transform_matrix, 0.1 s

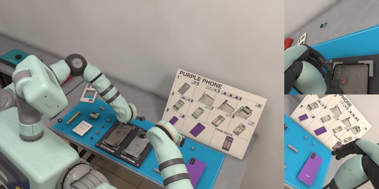R 359 -320 271, 0 0 -100, 100 0 0, 81, tips 13 -10 103, 18 89 104, 3 90 105. L 505 40 34, -2 2 -100, -57 -82 -1, 8, tips 14 -25 91, 15 -54 92, 5 -36 62. Base. Camera -193 -598 1053, 60 46 -66, 63 -77 4
right matrix: 0.000 1.000 -0.004 0.359 1.000 0.000 0.003 -0.320 0.003 -0.004 -1.000 0.271; gripper: 0.081; thumb: 0.013 -0.010 0.103; index: 0.018 0.089 0.104; middle: 0.003 0.090 0.105
left matrix: 0.820 -0.572 -0.024 0.505 -0.571 -0.821 0.024 0.040 -0.034 -0.005 -0.999 0.034; gripper: 0.008; thumb: 0.014 -0.025 0.091; index: 0.015 -0.054 0.092; middle: 0.005 -0.036 0.062
base: 0.000 0.000 0.000

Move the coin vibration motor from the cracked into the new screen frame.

right matrix: 0.000 1.000 -0.003 0.359 1.000 0.000 0.002 -0.319 0.002 -0.003 -1.000 0.271
left matrix: 0.822 -0.569 -0.024 0.505 -0.568 -0.822 0.025 0.041 -0.034 -0.007 -0.999 0.034
